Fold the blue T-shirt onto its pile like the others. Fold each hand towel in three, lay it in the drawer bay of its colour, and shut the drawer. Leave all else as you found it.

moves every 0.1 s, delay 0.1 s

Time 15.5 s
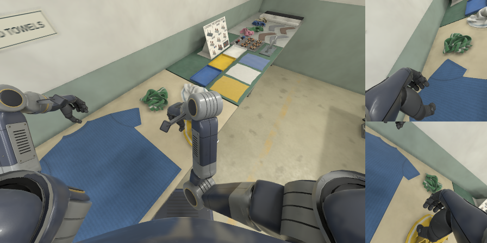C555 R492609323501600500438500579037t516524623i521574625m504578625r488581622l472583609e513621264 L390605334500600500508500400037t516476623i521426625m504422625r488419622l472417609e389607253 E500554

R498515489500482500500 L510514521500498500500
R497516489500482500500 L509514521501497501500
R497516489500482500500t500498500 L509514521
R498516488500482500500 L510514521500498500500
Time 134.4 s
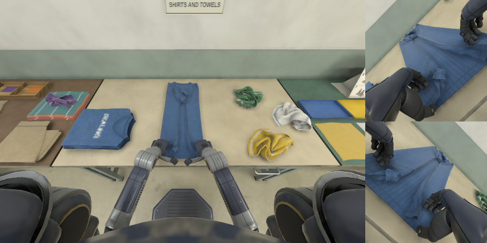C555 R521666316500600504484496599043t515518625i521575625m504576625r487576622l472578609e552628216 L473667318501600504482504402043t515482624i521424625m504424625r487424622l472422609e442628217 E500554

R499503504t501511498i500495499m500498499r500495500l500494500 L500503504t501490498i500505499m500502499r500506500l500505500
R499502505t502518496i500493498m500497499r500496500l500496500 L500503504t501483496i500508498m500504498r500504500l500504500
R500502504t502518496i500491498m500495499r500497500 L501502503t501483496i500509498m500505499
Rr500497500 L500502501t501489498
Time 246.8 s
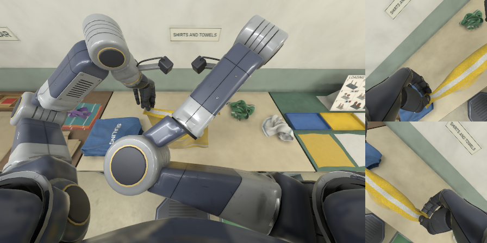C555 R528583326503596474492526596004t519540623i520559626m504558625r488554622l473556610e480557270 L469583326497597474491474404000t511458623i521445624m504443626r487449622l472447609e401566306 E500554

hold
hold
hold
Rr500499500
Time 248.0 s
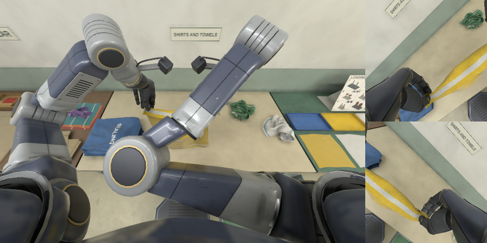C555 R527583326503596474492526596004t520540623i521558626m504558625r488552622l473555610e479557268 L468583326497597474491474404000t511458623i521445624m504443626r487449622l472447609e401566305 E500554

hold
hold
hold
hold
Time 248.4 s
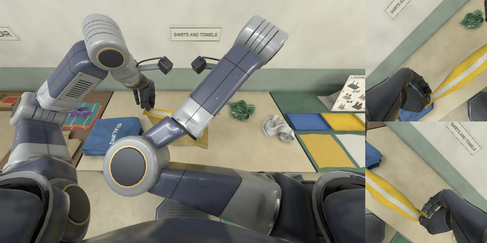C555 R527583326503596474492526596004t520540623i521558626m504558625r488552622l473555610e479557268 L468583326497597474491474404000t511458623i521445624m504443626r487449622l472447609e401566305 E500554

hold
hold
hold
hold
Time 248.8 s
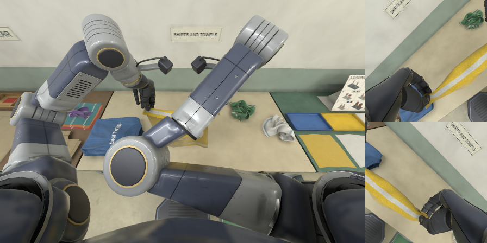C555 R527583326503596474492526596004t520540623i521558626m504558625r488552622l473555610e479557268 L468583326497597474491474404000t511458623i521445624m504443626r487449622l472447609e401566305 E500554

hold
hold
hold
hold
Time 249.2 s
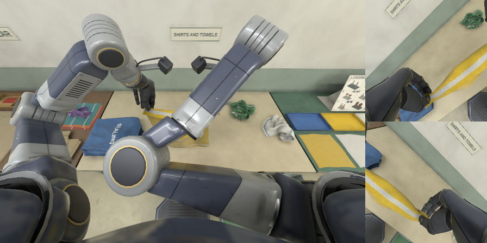C555 R527583326503596474492526596004t520540623i521558626m504558625r488552622l473555610e479557268 L468583326497597474491474404000t511458623i521445624m504443626r487449622l472447609e401566305 E500554

hold
hold
hold
hold
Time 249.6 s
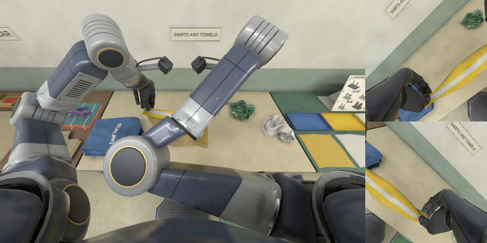C555 R527583326503596474492526596004t520540623i521558626m504558625r488552622l473555610e479557268 L468583326497597474491474404000t511458623i521445624m504443626r487449622l472447609e401566305 E500554

hold
hold
hold
hold
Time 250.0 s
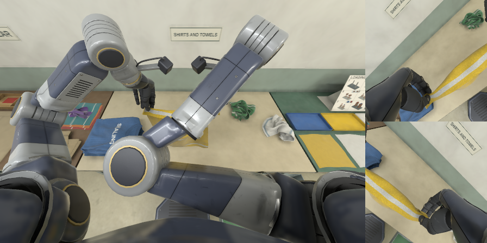C555 R527583326503596474492526596004t520540623i521558626m504558625r488552622l473555610e479557268 L468583326497597474491474404000t511458623i521445624m504443626r487449622l472447609e401566305 E500554

hold
hold
hold
hold
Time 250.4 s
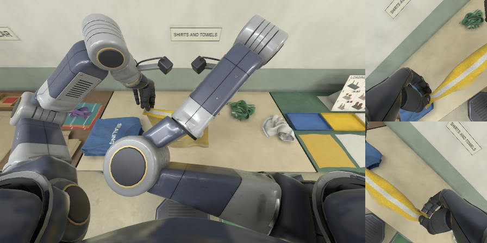C555 R527583326503596474492526596004t520540623i521558626m504558625r488552622l473555610e479557268 L468583326497597474491474404000t511458623i521445624m504443626r487449622l472447609e401566305 E500554

hold
hold
hold
hold
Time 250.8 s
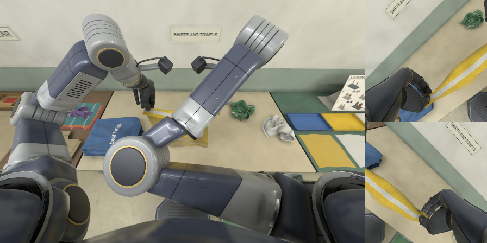C555 R527583326503596474492526596004t520540623i521558626m504558625r488552622l473555610e479557268 L468583326497597474491474404000t511458623i521445624m504443626r487449622l472447609e401566305 E500554

hold
hold
hold
hold
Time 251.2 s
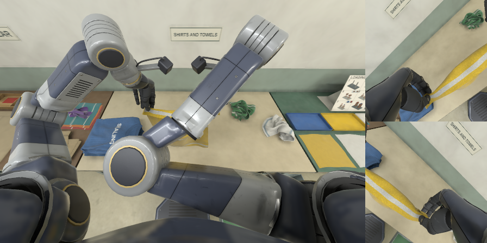C555 R527583326503596474492526596004t520540623i521558626m504558625r488552622l473555610e479557268 L468583326497597474491474404000t511458623i521445624m504443626r487449622l472447609e401566305 E500554

hold
hold
hold
hold
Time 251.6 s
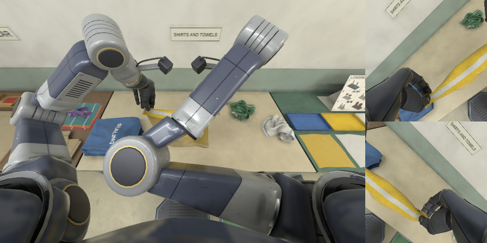C555 R527583326503596474492526596004t520540623i521558626m504558625r488552622l473555610e479557268 L468583326497597474491474404000t511458623i521445624m504443626r487449622l472447609e401566305 E500554

hold
hold
hold
hold
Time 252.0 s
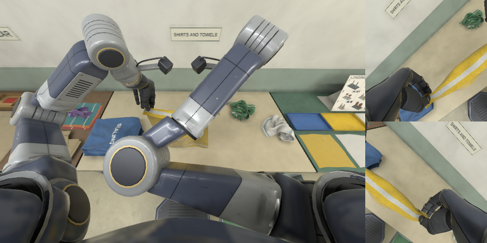C555 R527583326503596474492526596004t520540623i521558626m504558625r488552622l473555610e479557268 L468583326497597474491474404000t511458623i521445624m504443626r487449622l472447609e401566305 E500554

hold
Re501509506
Re504517511
R501500498e505517511
R502499494e501508503 L501500494
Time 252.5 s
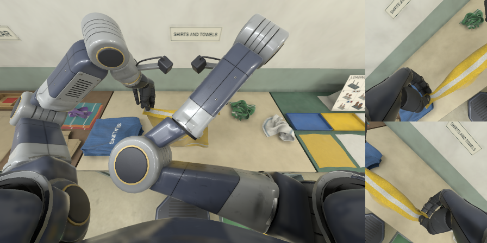C555 R527582326503596474492526596004t520540623i521558626m504558625r488552622l473555610e480560271 L468583326497597474491474404000t511458623i521445624m504443626r487449622l472447609e401566305 E500554

R502500488499500501500e497492492 L501501487499500500500e496497497
R502501480498500500500e493485483 L500502479498500500500e492491494
R502503473497500500500e494491482 L500503473498500500500e491487493
R502506471497500500500e496503485 L500505471497500500500e491488493
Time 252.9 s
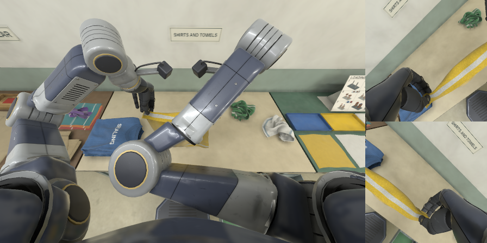C555 R528584321503596472492528596004t520540623i521558626m504558625r488552622l473555610e479560267 L468585321497596473491473404000t511458623i521445624m504443626r487449622l472447609e398565303 E500554

R501507472497500500500e497506486 L500506473496500500500e490486492
R502510474496500500500e496507485 L501509475496501500500e489483490
R502512476496500500500 L502512476496501501500e489480489
R502516478 L503515477e489479488
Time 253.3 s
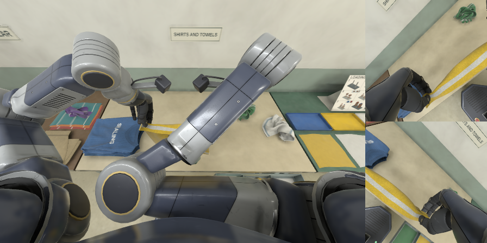C555 R528587309502595468492532594004t520539623i521558626m504558625r488552622l473555610e477562260 L468587310497595468491468406000t511458623i521445624m504443626r487449622l472447609e394558300 E500554

R501520480e500523486 L502518480e490485488
R501522482e503532489 L500520484e491488488
R501525485e503526484 L500523487e492493490
R501527490e501514479 L501526490e495503495
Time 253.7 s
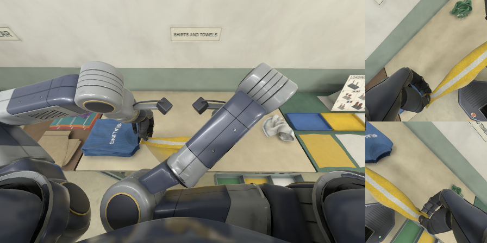C555 R528595301503594466492534594004t520539623i521558625m504558625r488552622l473555610e477571254 L468595301496594466491466406000t511459623i521445624m504443625r487449622l472447609e390550295 E500554

R501526493e499501477 L502526493e498510499
R501527496e500502481 L502526496e499513501
R501527498e502510486 L502526498e500513501
R502527499e504515489 L502527500e499506500
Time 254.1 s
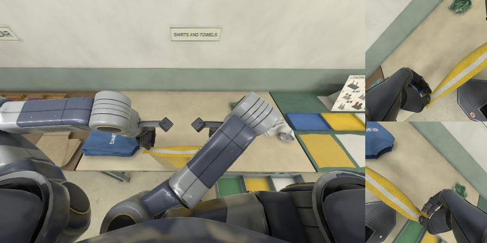C555 R528607298502594466492534594004t520539623i521558625m504558625r488552622l473555610e477575245 L468607298496594466491466407000t511459623i521445624m504443625r487449622l472447609e389553294 E500554

R502526500 L501527501e499505500
R501526503502500500500 L501526503501500500500e499509500
R502525506503500500500 L502525506503500499500
R501522511503500501500 L501523512504499500500
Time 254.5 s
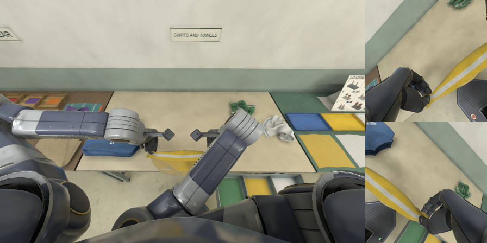C555 R528620299503594466492534594004t520539623i521558625m504558625r488552622l473555610e479581240 L468620299496594466491466407000t511459623i521445624m504443625r487449622l472447609e389557294 E500554

R500519517504500501500 L500520517504499500500
R501519521504500500500 L501518519504500500500
R501518521504500500500 L501517520504500500500
R501517519504500500500 L501517519504500500500e501506501
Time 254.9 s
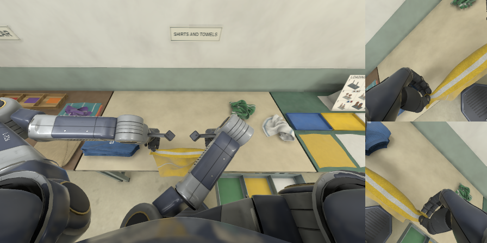C555 R528629306502596471492529595004t520539623i521558625m504558625r488552622l473555610e481587242 L468629307497596471491471405000t511458623i521445624m504443626r487449622l472447609e389562294 E500554

R501517518504500500500 L501518518504500499500
R501518518504500501500i499489496 L501517518504500499500
R501518519504500501500 L501517519503500500500
R501518520504500500500e508516508 L502517520503500500500
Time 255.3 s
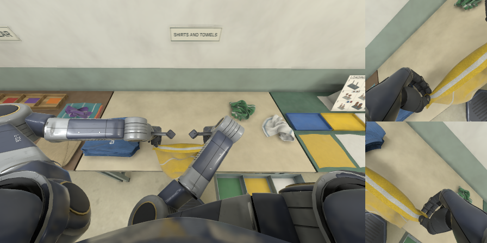C555 R528638315502597476492524597004t519540623i521558626m504558625r488552622l473555610e483591245 L468638316498597476491476403000t511458623i521445624m504443626r487449622l472447609e389566294 E500554

R503518521503500500500e509516509 L502518520504500500500
R503518521503500500500e507511511 L501517520504500500500
R502517520504500501500 L500516520503500500500
R500516519504500501500 L500517519503500499500
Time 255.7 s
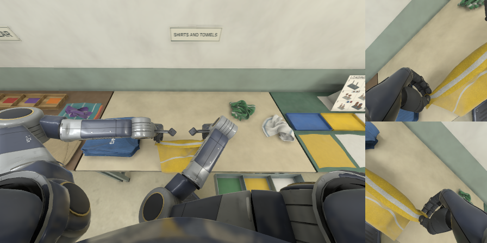C555 R528646325502598480492520598004t519540623i520559626m504558625r488552622l473555610e486597249 L468646325497598481490481402000t511458623i521445624m504443626r487449622l472447609e391571295 E500554

R500516519504500500500 L501517520504500499500e505508503
R501516519504500500500 L501517520504499500500
R501516519504500500500 L501517520504499500500
R501516520504500501500 L502517521504500500500
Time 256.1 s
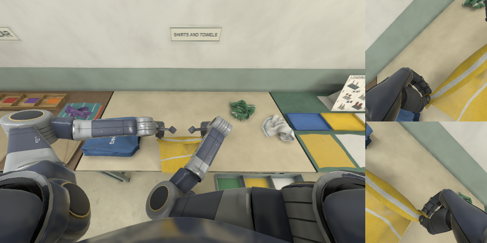C555 R528653334501599485492515599003t519540623i520559626m504558625r488552622l473555610e489601254 L468654335498599485490485402000t511458623i521445624m504443626r487449622l472447609e393575297 E500554

R500517521504500501500 L501516521504500500500
R501517521504500500500 L501516520504500499500e507509503
R501516521504500500500 L501516520504500499500
R501516521504500500500e507504513 L501515521504500500500
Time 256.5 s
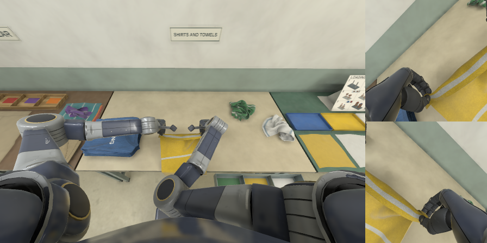C555 R528661344501600490491510599003t519540623i520559626m504558625r488552622l473555610e492604258 L468662345499600491490490401000t511458623i521445624m504443626r487449622l472447609e396579298 E500554

R500516521504500501500e507504513 L501515521504500500500
R501516520505500501500e508506512 L501515520504500499500
R503516519505500500500 L500515519504500499500
R502512516504500500500i500488496 L501512516504500500500
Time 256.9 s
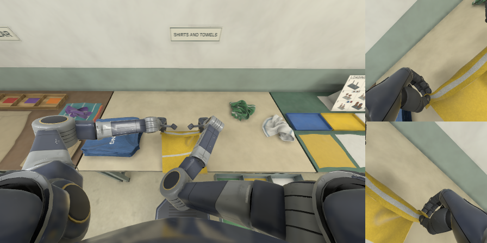C555 R528669354500600496491504600003t519540623i520559626m504558625r488552622l473555610e496606264 L468669355499600496490496401000t511458623i521445624m504443626r487449622l472447609e400584299 E500554

R502508512 L501509512
R501504506502500500500 L501505506502500500500
R501501501
hold
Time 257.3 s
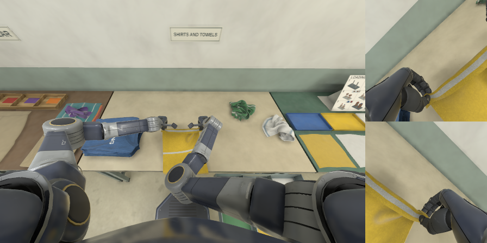C555 R528673360500600500491500600003t519540623i521559626m504558625r488552622l473555610e498608267 L468674360499600500490499401000t511458622i521445624m504443626r487449622l472447609e403587300 E500554

hold
hold
hold
hold
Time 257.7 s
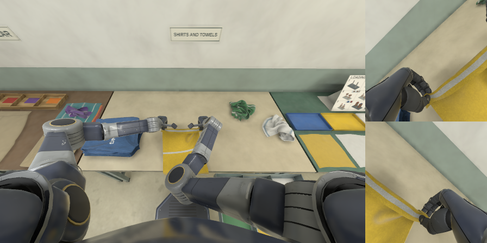C555 R528673360500600500491500600003t519540623i521559626m504558625r488552622l473555610e499608267 L468673361500600500490500400000t511458622i521445624m504443626r487449622l472447609e403588300 E500554

hold
hold
hold
hold
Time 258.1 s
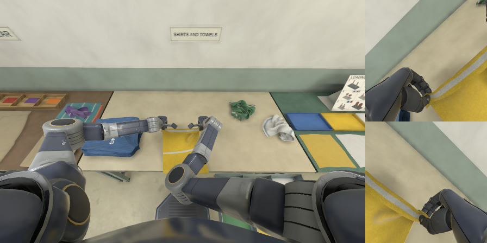C555 R528673360500600500491500600003t519540623i521559626m504558625r488552622l473555610e499608267 L468673361500600500490500400000t511458622i521445624m504443626r487449622l472447609e403588300 E500554

hold
hold
hold
hold
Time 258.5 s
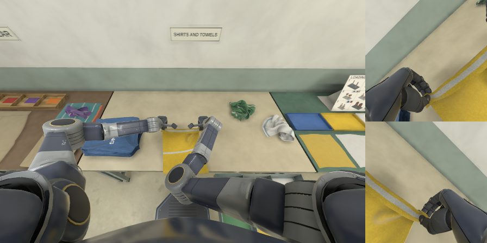C555 R528673360500600500491500600003t519540623i521559626m504558625r488552622l473555610e499608267 L468673361500600500490500400000t511458622i521445624m504443626r487449622l472447609e403588300 E500554

hold
hold
hold
hold
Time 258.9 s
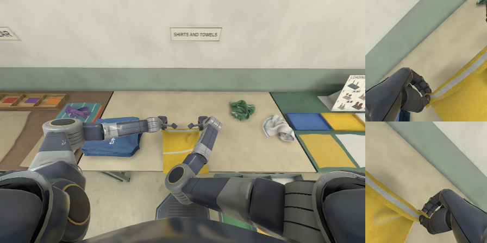C555 R528673360500600500491500600003t519540623i521559626m504558625r488552622l473555610e499608267 L468673361500600500490500400000t511458622i521445624m504443626r487449622l472447609e403588300 E500554

hold
hold
hold
hold
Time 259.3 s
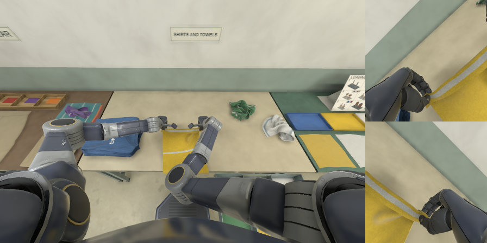C555 R528673360500600500491500600003t519540623i521559626m504558625r488552622l473555610e499608267 L468673361500600500490500400000t511458622i521445624m504443626r487449622l472447609e403588300 E500554

Re507508497
Re517519491
Re523524488
R501500499e526524489
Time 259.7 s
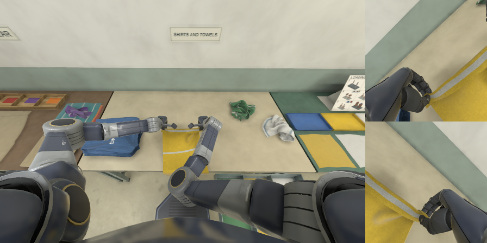C555 R528673360500600500491500600003t519540623i521559626m504558625r488552622l473555610e502612264 L468674361500600500490500400000t511458622i521445624m504443626r487449622l472447609e403588300 E500554

Re528523491
Re528520492
Re528517494
Re527515496
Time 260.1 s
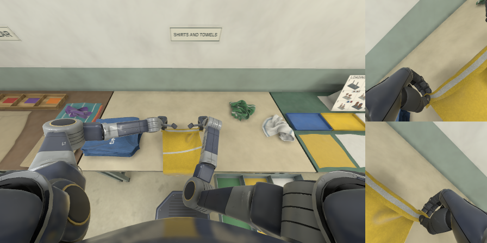C555 R528673360500600500491500600003t519540623i521559626m504558625r488552622l473555610e514623260 L468674361500600500490500400000t511458622i521445624m504443626r487449622l472447609e403588300 E500554

Re526513497
Re525510499
Re523508500
Re521506500
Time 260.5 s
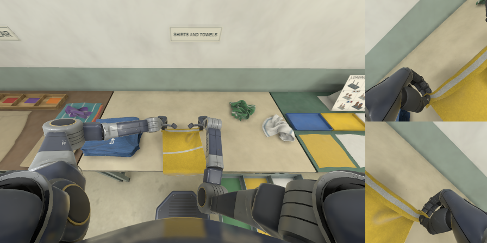C555 R528673360500600500491500600003t519540623i521559626m504558625r488552622l473555610e526628258 L468673361500600500490500400000t511458622i521445624m504443626r487449622l472447609e403588300 E500554

R500499499e519505501
Re518504502
Re517503502
Re515503502
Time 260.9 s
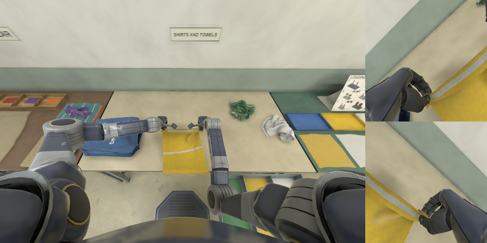C555 R528673360500600500491500600003t519540623i521559626m504558625r488552622l473555610e535631257 L468674361500600500490500400000t511458622i521445624m504443626r487449622l472447609e403588300 E500554

Re513502502
hold
hold
hold
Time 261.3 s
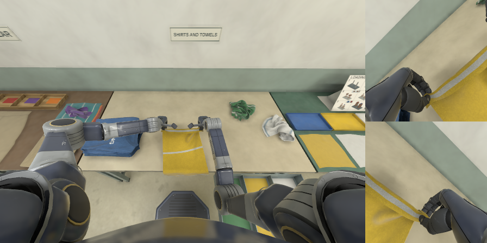C555 R528673360500600500492500600003t519540623i521559626m504558625r488552622l473555610e540632258 L468674361500600500490500400000t511458622i521445624m504443626r487449622l472447609e403588300 E500554

hold
R501500502 L501499504
R501500506 L501499509
R501500511 L501499516e509495509
R501500514 L501500520e512494511
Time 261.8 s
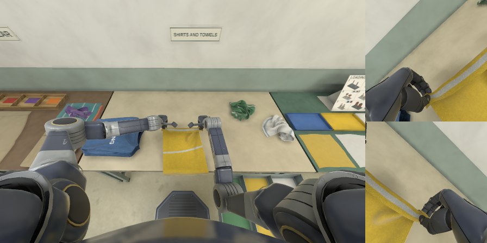C555 R528674362500600500491500600003t519540623i521559626m504558625r488552622l473555610e540632259 L468674364500600500490500400000t511458622i521445624m504443626r487449622l472447609e404587301 E500554

R502500515 L501500522e513495511
R501499516 L501500521
R501499515 L501500521
R501499514 L501500521
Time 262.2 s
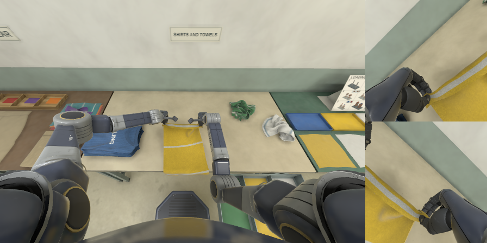C555 R528674370500600500491500600003t519540623i521559626m504558625r488552622l473555610e537629265 L469674374500600500490500401000t511458622i521445624m504443626r487449622l472447609e409585305 E500554

R500500515 L501500521
R500500516 L501499522
R500500516 L501499523e519498510
R500500515 L500500522501499500500e519498509
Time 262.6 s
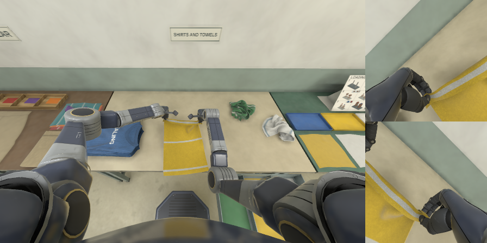C555 R528674377500600500491500600003t519540623i521559626m504558625r488552622l473555610e535627272 L469674384500600500490500400000t511458622i521445624m504443626r487449622l472447609e416585308 E500554

R501499511 L500500517
R501499507 L501499511
L501499504
hold
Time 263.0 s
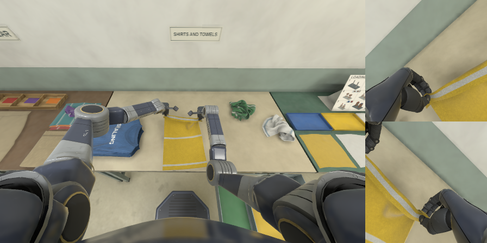C555 R529674382500600500491500600003t519540623i521559626m504558625r488552622l473555610e534624278 L469674391500600500491500400000t511458622i521445624m504443626r487449622l472447609e422584311 E500554

R500499499
hold
hold
hold
R500499499 L499500499
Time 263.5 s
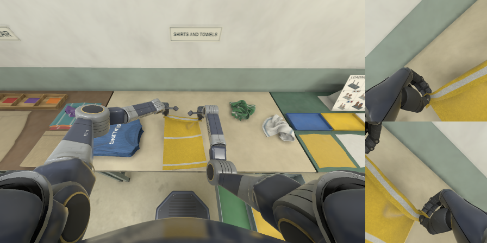C555 R529674382500600500491500600003t519540623i521559626m504558625r488552622l473555610e534624278 L469675391500600500491500400000t511458622i521445624m504443626r487449622l472447609e422585311 E500554

hold
hold
R500499499
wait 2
R500503501 L500502498
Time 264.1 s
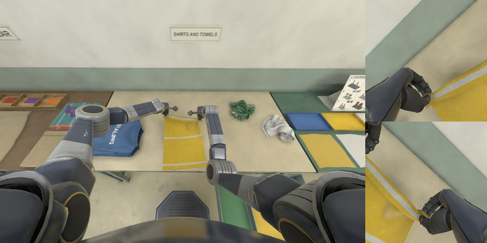C555 R528674382500600500491500600003t519540623i521559626m504558625r488552622l473555610e534624278 L469675391500600500491500400000t511458622i521445624m504443626r487449622l472447609e422585311 E500554

R500507504500499500500 L499506498500499500500
R500513507 L499510498
R499518508500498500500 L499513499500499500500
R499520507 L499515499500498500500
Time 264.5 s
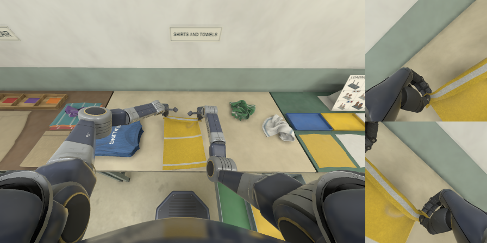C555 R528679385500600500490500600003t519540623i521559626m504558625r488552622l473555610e534622281 L468678391500600500492500400000t511458622i521445624m504443626r487449622l472447609e424587311 E500554

R499520506501498500500 L498515499500497500500
R499521504501497500500 L498515497500497500500
R499521501501497500500 L498514495501497500500e511507499
R500516495505498501500 L499511488504498500500
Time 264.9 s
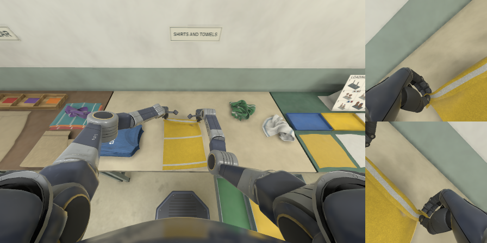C555 R527689387500600500486500599003t519540623i521559626m504558625r488552622l473555610e536620286 L467686391500600500496500400000t511458622i521445624m504443626r487449622l472447609e427591310 E500554

R500511489508499501500 L500506480508499500500
R500506485509499501500 L500504474509499499500
R500502484508500501500 L501502473508500499500
R500503483508500502500m500496498 L501502475508500500500e484514484
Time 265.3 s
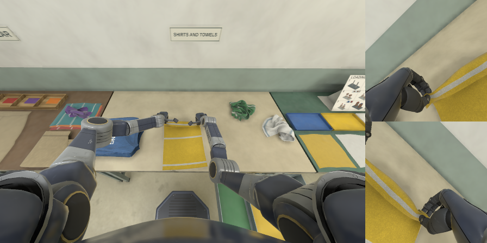C555 R528694384499599511485489598003t520541623i521559626m504558625r488552622l473555610e537624279 L467689383500599511498511401000t511458622i521445624m504443626r487449622l472447609e422595306 E500554

R501504485508500502500 L501505477508500500500e487516483
R502505486508500501500 L502508477508500500500
R503506487508500501500 L502509478508500500500
R502507487508500502500 L501511479508500500500
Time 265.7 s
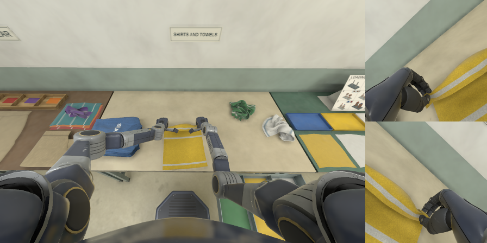C555 R528696378497597523485477596003t519541623i521559626m504558625r488552622l473555610e539629268 L468692373501597523498523403000t511458622i521445624m504443626r487449622l472447609e415602298 E500554

R502507487508500502500 L500513479508500500500
R502508487508500501500 L501513479508500500500
R501508488507500501500 L501512480508500500500e502514484
R501508489506500501500 L501512480507500500500e503511487
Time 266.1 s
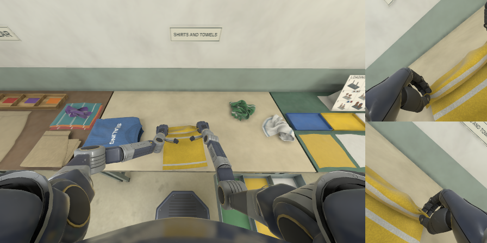C555 R529699373495594534486465593003t519541622i521560626m504558625r488552622l473555610e544632261 L468697365501594534498534406000t511458622i521445625m504443626r487449622l472447609e414612287 E500554

R500508488506500501500 L501512481505500500500e504511487
R499506490505500501500 L501510484504500500500
R499504492 L501507488503500500500
R499501496501499500500 L501504493
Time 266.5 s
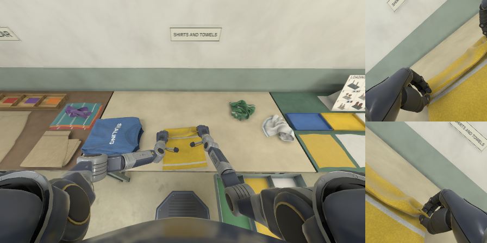C555 R529702370494591541486458590003t519541622i521560626m504559625r488552622l473555610e551633257 L469702358501591541498541409000t511457622i521445625m504443626r487449622l472447609e415617282 E500554

hold
hold
hold
hold
